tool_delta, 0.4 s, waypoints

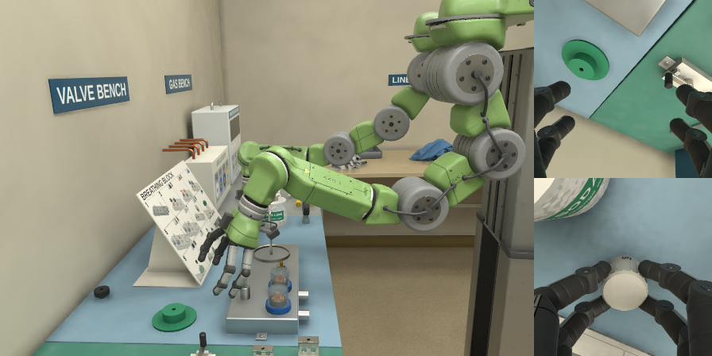R -69 519 1363, 0 100 0, 46 0 -89, 24, tips 18 -18 147, 18 22 147, -18 21 147, -18 -19 147. L -119 406 788, -49 87 -2, 39 20 -90, 96, tips 18 56 147, 18 -56 147, -18 -56 146, -18 56 146. Base. Camera 1407, -1 25 97, 100 3 0

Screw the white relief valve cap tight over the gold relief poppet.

R500500500500500500483t500510496i500488496m500487495r500512496 L500500500500500500501t500499500i500500500m500500500r500500500
